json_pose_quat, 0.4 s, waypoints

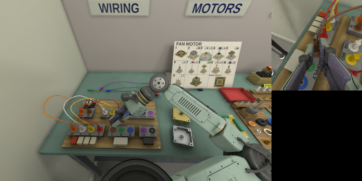R 480 95 90, -31 71 -63, 92 40 0, 10. Base. Camera 239 2 504, 73 2 -69, 2 -100 0
{"arm": {"position": [0.480, 0.095, 0.090], "rotation": [0.360, -0.493, -0.756, -0.237], "gripper": 0.010}, "base": [0.000, 0.000, 0.000]}

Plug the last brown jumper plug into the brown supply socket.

{"arm": {"position": [0.475, 0.103, 0.085], "rotation": [0.358, -0.494, -0.756, -0.238], "gripper": 0.000}}
